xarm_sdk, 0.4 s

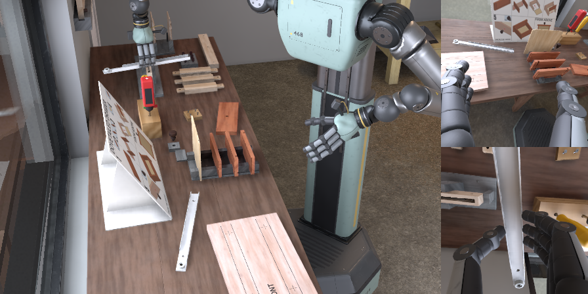R 265 -676 197, 1 2 -100, 50 87 3, 24, tips 0 -22 145, 23 19 147, 0 19 147, -23 19 147. L 418 184 251, 46 -75 -48, -81 -57 12, 126, tips 0 76 145, 23 -74 147, 0 -74 147, -23 -74 147. Base. Camera 1734 950 1204, -64 -54 -55, -64 77 -2
right.set_servo_cartesian([264.9, -676.0, 196.8, 178.5, -0.1, 150.1])
right.set_gripper_position(163)
right.move_thumb(0.0, -22.3, 145.0)
right.move_index(23.0, 19.5, 146.8)
right.move_middle(0.0, 19.5, 146.8)
right.move_ring(-23.0, 19.5, 146.8)
left.set_servo_cartesian([418.3, 184.3, 250.6, 166.4, -60.6, -43.2])
left.set_gripper_position(850)
left.move_thumb(0.0, 75.7, 144.9)
left.move_index(23.0, -74.1, 146.5)
left.move_middle(0.0, -74.1, 146.5)
left.move_ring(-23.0, -74.1, 146.5)
base.move(0.0, 0.0, 0.0)

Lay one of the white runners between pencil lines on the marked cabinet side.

right.set_servo_cartesian([248.2, -656.7, 285.8, 179.3, -0.2, 165.8])
right.set_gripper_position(62)
right.move_thumb(0.0, -14.6, 142.7)
right.move_index(23.0, 15.5, 145.7)
right.move_middle(0.0, 15.5, 145.7)
right.move_ring(-23.0, 15.5, 145.7)
left.set_servo_cartesian([418.4, 184.8, 250.5, 166.4, -60.7, -43.2])
